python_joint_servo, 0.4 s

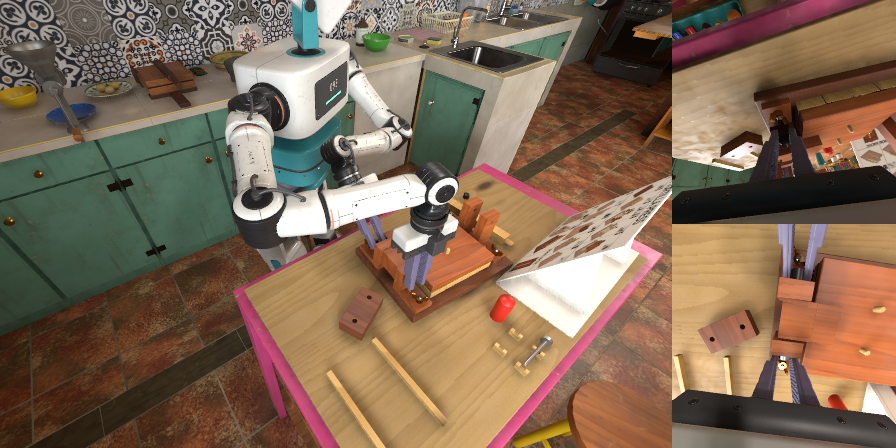R joints 81 55 -79 97 -98 93 -102, 494 -313 96, 5 -3 -100, 60 80 0, 21. L joints 58 -14 -88 100 16 -94 63, 376 -225 87, 62 -35 -70, 59 80 12, 19. Torso joints 385. Base. Camera 505 -794 678, -29 67 -68, 91 41 1
right.servo_j([1.411, 0.964, -1.374, 1.686, -1.712, 1.631, -1.789])
right.gripper.move(0.021)
left.servo_j([1.008, -0.251, -1.532, 1.749, 0.273, -1.642, 1.105])
left.gripper.move(0.019)
torso.move(0.385)
base.move(0.000, 0.000, 0.000)

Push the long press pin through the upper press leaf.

right.servo_j([1.412, 0.965, -1.373, 1.696, -1.703, 1.638, -1.777])
right.gripper.move(0.000)
left.servo_j([1.046, -0.258, -1.545, 1.725, 0.302, -1.616, 1.128])
left.gripper.move(0.000)
